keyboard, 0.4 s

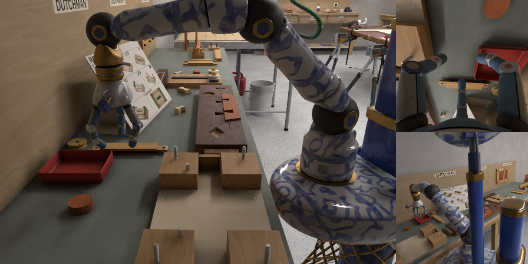R -195 321 705, 1 100 1, -89 1 46, 63, tips 0 -39 146, 34 20 147, -34 20 147. Base. Camera 444, 0 40 92, 100 1 0

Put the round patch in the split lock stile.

> a53 f27 s80 e4 j1
